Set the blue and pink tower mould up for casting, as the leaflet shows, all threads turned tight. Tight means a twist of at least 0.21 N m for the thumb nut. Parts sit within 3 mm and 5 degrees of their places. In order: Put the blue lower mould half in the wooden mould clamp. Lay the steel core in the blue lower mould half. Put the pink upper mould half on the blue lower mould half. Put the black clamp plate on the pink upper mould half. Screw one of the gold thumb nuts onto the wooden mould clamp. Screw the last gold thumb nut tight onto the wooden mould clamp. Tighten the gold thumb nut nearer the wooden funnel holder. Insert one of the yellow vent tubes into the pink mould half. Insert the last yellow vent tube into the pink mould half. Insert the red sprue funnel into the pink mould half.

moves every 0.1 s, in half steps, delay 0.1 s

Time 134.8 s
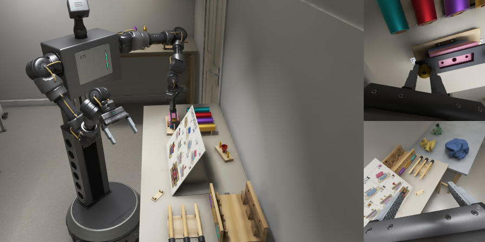C532 R441693531553568449431500428106e383722580 L487752701500600500451500413027e495649752

L500500500498608499500
L499500502500606500500
L499500502500606500500e502496501
L499500502500608500500
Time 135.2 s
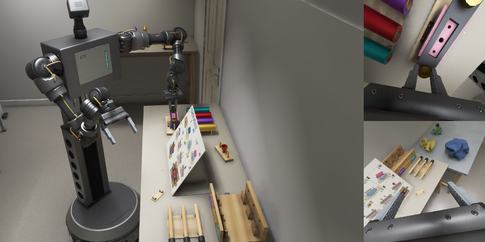C532 R441693531553568449431500428106e383722580 L487752701500600500404500474027e495650752

L500500500500608500500
L500500500500606500500
L500500500500608500500
L500500500500608500500e501498498
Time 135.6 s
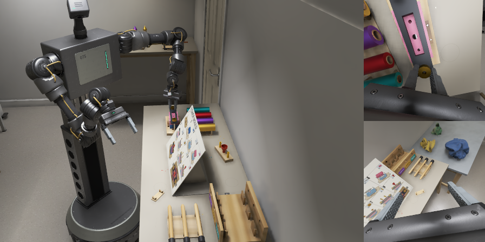C532 R441693531553568449431500428106e383722580 L487752701500600500413500550027e495650752

L500500500500608500500
L500500500500584500500
L500500500500540500500
hold
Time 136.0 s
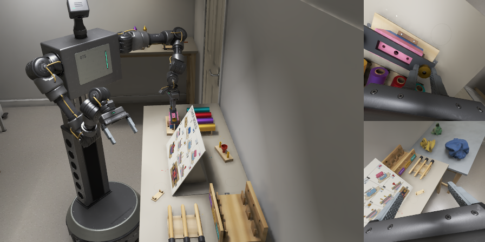C532 R441693531553568449431500428106e383722580 L487752701500600500468500595027e495649752

hold
L500500500500500500510
L500500500500500500509
hold
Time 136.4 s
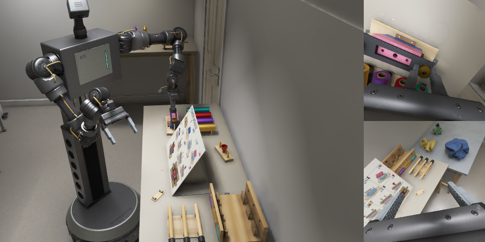C532 R441693531553568449431500428106e383722580 L487752701500600500473500596031e495649752

hold
L500500500500494500500
L500500500500456500500
L500500500500416500500e501498498
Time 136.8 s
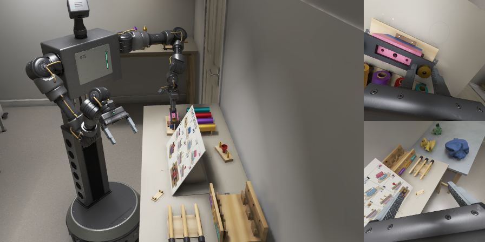C532 R441693531553568449431500428106e383722580 L487753701500600500471500596036e495650752

L497500500500398500500
L498498499500394500500
L500498500500394500500
L500500500500394500500e502496501
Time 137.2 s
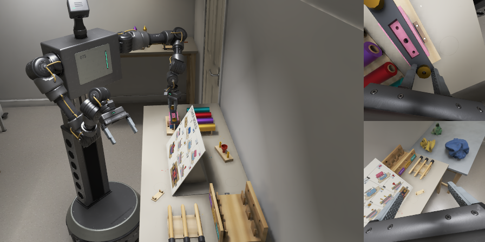C532 R441693531553568449431500428106e383722580 L487752701500600500417500556036e495650752

L500500500500394500500
L500500500500394500500
L500500500500392500500
L500500500500394500500
